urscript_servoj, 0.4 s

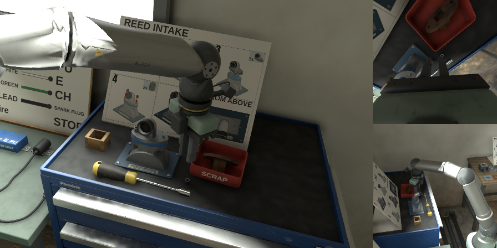R joints 34 24 -13 81 5 75 -8, 439 -374 72, 0 0 -100, -64 -77 0, 18. Torso joints 431. Camera -94 -447 522, 81 13 -57, 23 -97 11
servoj([0.5923, 0.4248, -0.2260, 1.4190, 0.0930, 1.3048, -0.1313])
rq_move(214)
set_torso([0.431])

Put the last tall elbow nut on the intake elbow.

servoj([0.6611, 0.4069, -0.1921, 1.4728, 0.0810, 1.2671, -0.4209])
